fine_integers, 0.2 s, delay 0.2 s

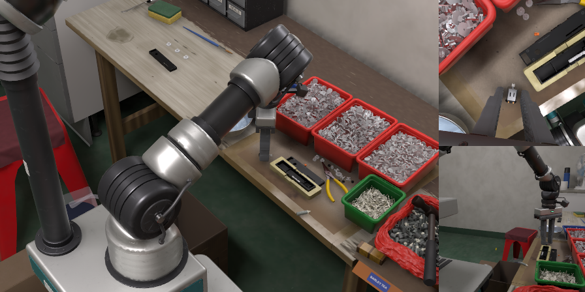R 528 235 21, 0 0 -100, -68 -73 0, 30. Camera -411 -783 1304, 45 58 -67, 78 -62 -1
52812,23485,2078,-29225,11510,4,3017

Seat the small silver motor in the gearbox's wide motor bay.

52806,23485,2262,-29226,11505,2,1417
